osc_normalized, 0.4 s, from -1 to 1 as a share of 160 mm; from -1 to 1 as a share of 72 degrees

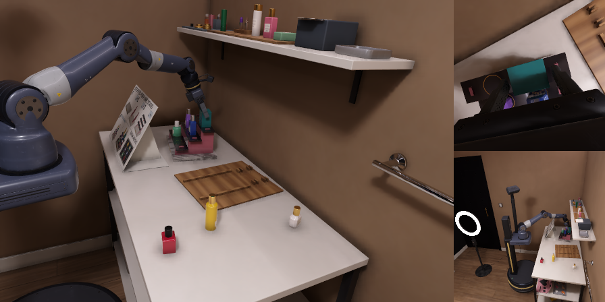R 769 199 197, 38 -14 -91, -33 -94 1, 76. Base. Camera 25 -961 605, 56 73 -40, 81 -58 7

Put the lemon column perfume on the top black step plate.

[-0.104, 0.040, 0.242, 0.000, 0.000, 0.000, -0.37, 0.000, 0.000, 0.000]
